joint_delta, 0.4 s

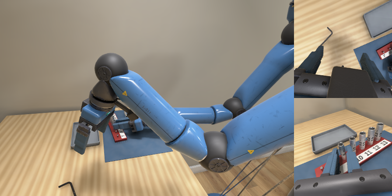R joints -28 20 68 -24 -17 -155, 698 83 39, 89 34 -30, 36 -93 0, 21. L joints 10 33 96 0 -111 -5, 637 314 154, 29 5 -96, 9 -100 -3, 94. Torso joints 621. Camera 363 607 470, 32 -85 -42, -92 -39 8

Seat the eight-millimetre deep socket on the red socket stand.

R498501500497497504506
